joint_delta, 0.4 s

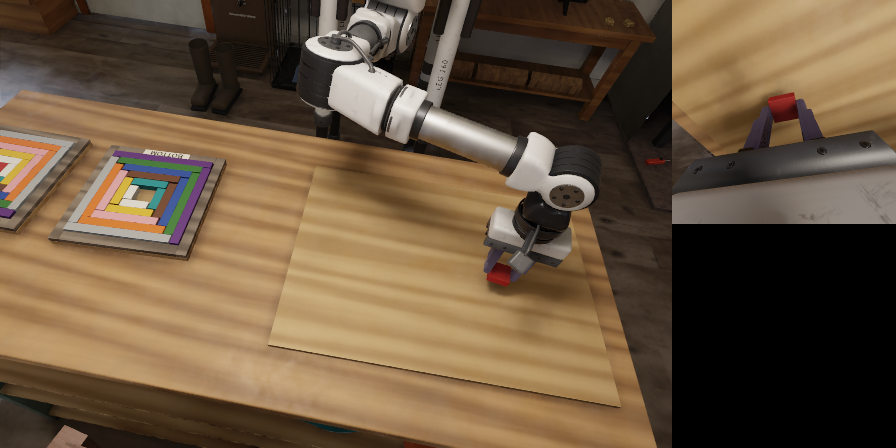R joints 17 103 -93 91 -77 87 84, 719 266 71, -1 0 -100, -18 -98 0, 34. Torso joints 577. Base. Camera 1125 13 641, -61 -6 -79, -17 98 6

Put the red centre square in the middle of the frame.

R661513528609520500565491 T499 B500500500
